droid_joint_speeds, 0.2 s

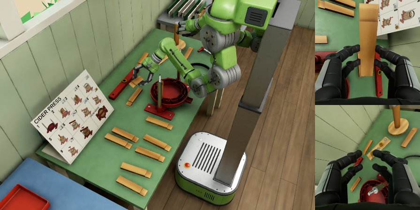R joints -29 -56 48 131 111 103 -44, 393 -197 354, 73 -28 -63, -64 -60 -48, 22, tips 18 -19 147, 18 19 147, -18 19 147, -18 -20 146. L joints -28 -23 46 83 103 113 -12, 490 157 210, 45 48 -75, 88 -8 48, 27, tips 18 22 146, 18 -22 146, -18 -22 146, -18 21 146. Torso joints 799. Base. Camera -126 1119 1228, 31 -61 -73, -89 -46 0

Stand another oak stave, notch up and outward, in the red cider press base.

[0.01, 0.82, 1.37, -1.54, -0.59, 2.07, -0.43, 0.84, 0.000, 0.000, 0.000, 0.000, 0.008, 0.006, 0.000, 0.010, 0.006, 0.000, -0.006, 0.004, -0.77, -0.33, -0.31, 0.29, -0.42, -1.15, 0.26, 0.90, 0.000, 0.000, 0.000, 0.000, 0.000, 0.000, 0.000, 0.000, 0.000, 0.000, 0.000, 0.000, 0.001, 0.000, 0.000, 0.00]
